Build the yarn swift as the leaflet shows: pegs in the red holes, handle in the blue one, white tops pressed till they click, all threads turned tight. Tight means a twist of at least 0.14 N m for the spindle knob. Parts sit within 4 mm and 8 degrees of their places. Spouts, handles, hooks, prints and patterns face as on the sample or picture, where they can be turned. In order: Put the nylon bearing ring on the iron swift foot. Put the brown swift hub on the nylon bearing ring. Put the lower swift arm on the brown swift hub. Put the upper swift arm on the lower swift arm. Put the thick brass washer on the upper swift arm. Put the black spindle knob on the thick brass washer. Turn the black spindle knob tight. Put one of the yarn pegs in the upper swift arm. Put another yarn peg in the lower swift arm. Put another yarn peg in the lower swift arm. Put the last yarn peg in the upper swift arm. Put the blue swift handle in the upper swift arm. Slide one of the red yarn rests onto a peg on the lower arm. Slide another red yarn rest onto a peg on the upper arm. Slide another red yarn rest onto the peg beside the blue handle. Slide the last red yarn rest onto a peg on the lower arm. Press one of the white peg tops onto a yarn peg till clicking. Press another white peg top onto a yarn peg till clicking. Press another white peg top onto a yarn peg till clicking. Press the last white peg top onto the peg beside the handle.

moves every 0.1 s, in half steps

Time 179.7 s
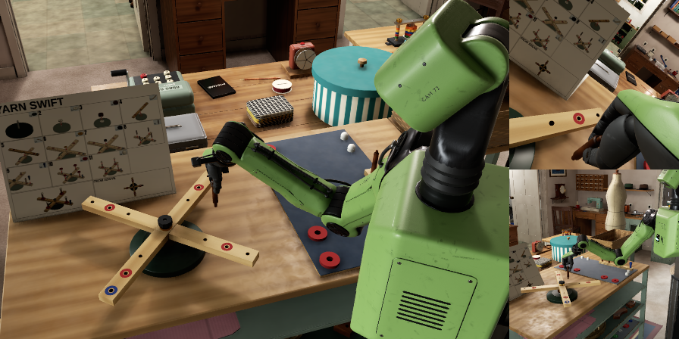C537 R483710507500600500465500594002t516534624i516558625m507545562r489543555e556694467

R498470502500502500500 B500500500
R495442505500506500500
R474438524498506500500
R453452544496502499500
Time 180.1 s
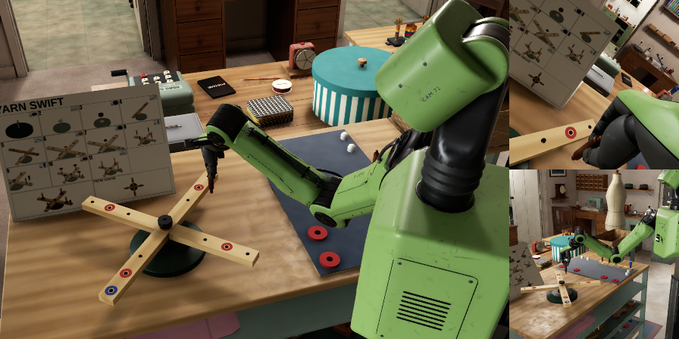C537 R479700511500600499468501595002t515534624i516558625m507545562r489543555e550690469

R449482547496500499500
R460508539496498499500
R479512521
hold
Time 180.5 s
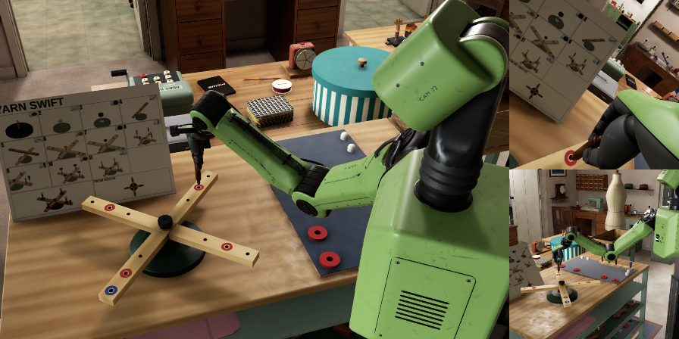C537 R472700518501600496467504594002t516534624i516558625m507545562r489543555e541684471

hold
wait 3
R500500500
hold
hold
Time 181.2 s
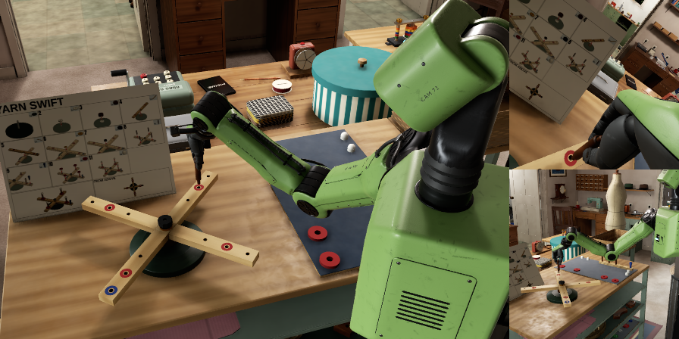C537 R472700517500600497467503594002t516534624i516558625m507545562r489543555e541684471

R500506502498504502500t501514495i502488496
R499512504496508501500
R499516504496508501500
R500514502496506501500
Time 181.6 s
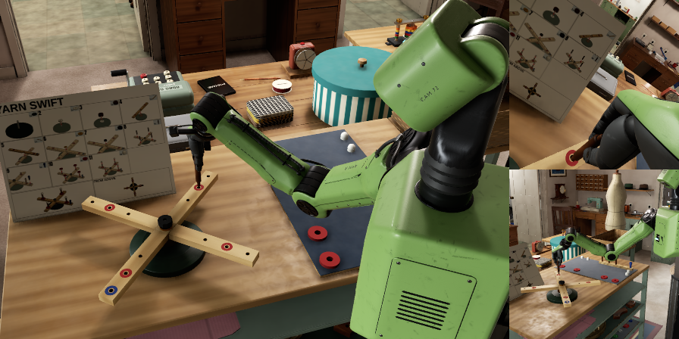C537 R472702518499600495472505596002t515535624i516558625m507545562r489543555e541684471

R500514502498506502500
R502514502498506502500
R504518503496512501500
R503518505493518503500
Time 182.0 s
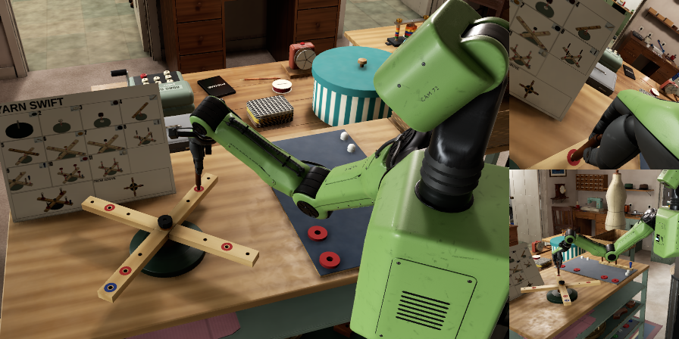C537 R472705519497600492478507597001t515535624i516559625m507545562r489543555e541684470

R502512502496514501500
hold
R500510500
hold
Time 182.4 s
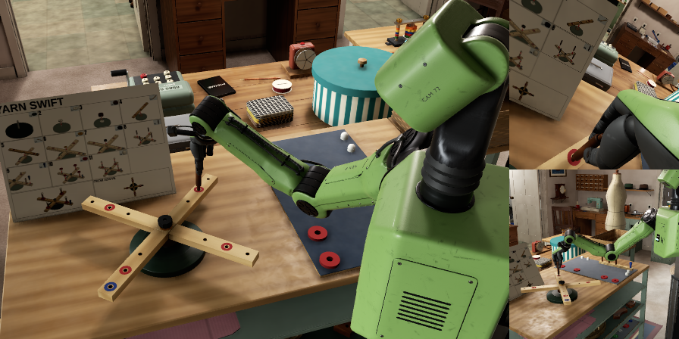C537 R472706519495599490483509598001t515536623i516559625m507545562r489543555e541684471

R500508500500498498500
R498498498504490499500
R499484494510480497500
R499474492514476498500
